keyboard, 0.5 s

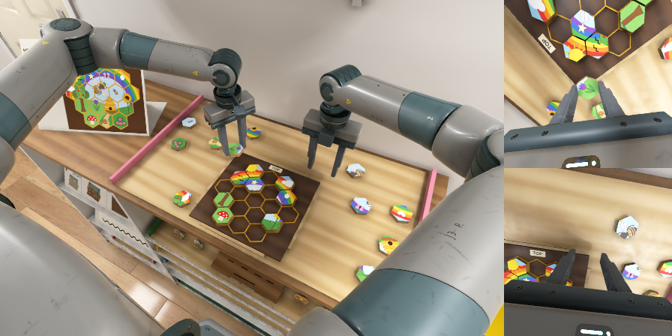R 168 611 520, 0 100 0, 87 0 -48, 56. L -79 611 609, 0 100 2, -86 1 -52, 45. Base. Camera 674, -3 76 65, 100 4 0

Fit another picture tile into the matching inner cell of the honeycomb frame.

R> d69 f5 w14 L> d11 f5 s120 q38 x10
